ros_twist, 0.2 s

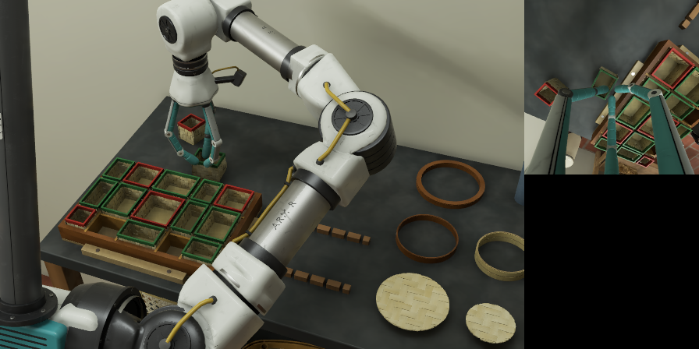R 593 -57 55, 0 0 -100, -100 7 0, 14, tips 0 -13 200, 11 7 200, -11 7 200. Base. Camera -355 -498 920, 71 24 -66, 29 -96 -4

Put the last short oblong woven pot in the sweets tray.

twist: {linear: {x: 0.003, y: -0.004, z: -0.040}, angular: {x: 0.00, y: 0.00, z: 0.00}}
gripper: {position: 0.004}
thumb: {thumb_x: 0.000, thumb_y: 0.010, thumb_z: 0.000}
index: {index_x: -0.010, index_y: -0.010, index_z: 0.000}
middle: {middle_x: 0.010, middle_y: -0.005, middle_z: 0.000}
cmd_vel: {linear: {x: 0.000, y: 0.000}, angular: {z: 0.00}}
